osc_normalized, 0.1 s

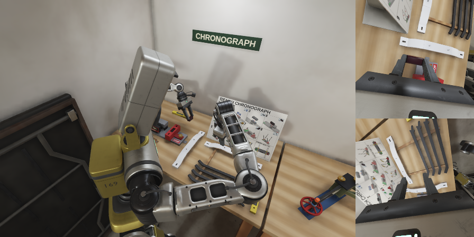R 440 18 293, 24 12 -96, -82 -50 -27, 42. L 407 412 153, 25 -44 -86, -78 -62 10, 43. Base. Camera 63 -502 886, 22 76 -61, 96 -28 -1

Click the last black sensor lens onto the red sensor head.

[0.000, 0.000, 0.000, 0.000, 0.000, 0.000, 0.24, -0.086, 0.011, 0.000, 0.022, 0.005, 0.013, 0.40, 0.000, 0.000, 0.000]
